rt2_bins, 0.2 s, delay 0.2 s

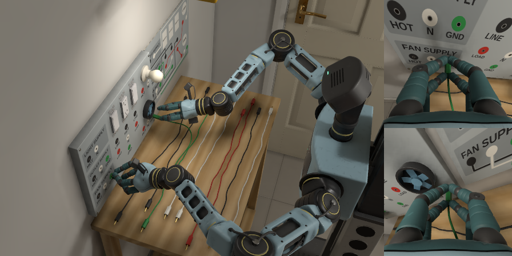R 641 -53 113, 93 19 -32, 0 -86 -50, 0, tips 19 -4 132, 19 7 132, -19 9 132, -19 -7 132. L 645 272 135, 91 -8 -41, 0 -98 17, 0, tips 19 5 132, 19 -6 132, -19 -9 130, -19 9 131. Base. Camera 174 963 1169, 23 -66 -71, -94 -33 0

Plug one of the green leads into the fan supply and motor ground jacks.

0 132 128 127 128 127 128 254 128 128 128 128 128 128 128 128 128 128 128 128 122 128 131 128 128 127 255 128 128 128 128 128 128 128 128 128 128 128 128 128 128 128
